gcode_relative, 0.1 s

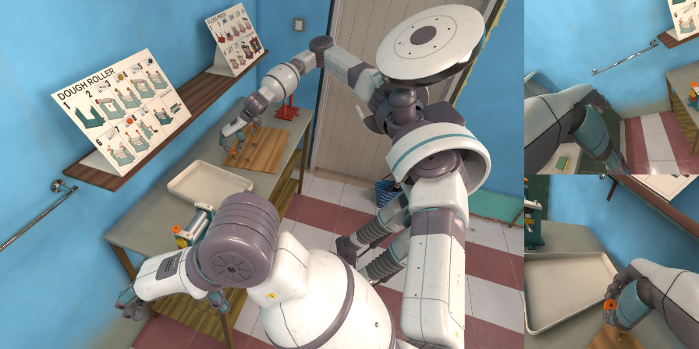R 667 -329 958, 1 0 -100, 99 14 1, 19, tips 21 35 153, 34 74 155, 9 75 154. L 656 564 1295, 0 0 -100, -100 0 0, 119, tips 21 14 152, 30 -130 154, 6 -130 154. Base. Camera 516 785 1796, 1 -75 -67, -100 -1 0

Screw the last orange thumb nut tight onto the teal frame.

T1 G91 G1 X6.0 Y23.3 Z5.4 A0.1 B0.0 C3.0 S4.4
